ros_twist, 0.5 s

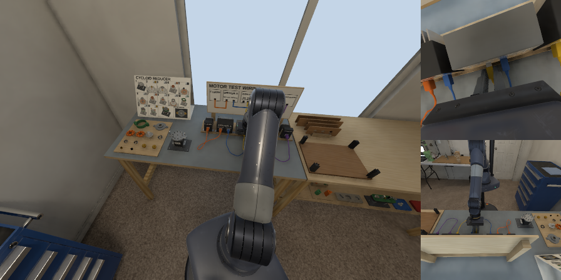R 609 -322 55, 39 -19 -90, -46 -89 -1, 14. Base. Camera 15 126 762, 64 -23 -74, -33 -94 0

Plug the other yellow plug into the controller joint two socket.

twist: {linear: {x: 0.022, y: -0.011, z: 0.001}, angular: {x: 0.00, y: 0.00, z: 0.00}}
gripper: {position: 0.000}
cmd_vel: {linear: {x: 0.000, y: 0.000}, angular: {z: 0.000}}
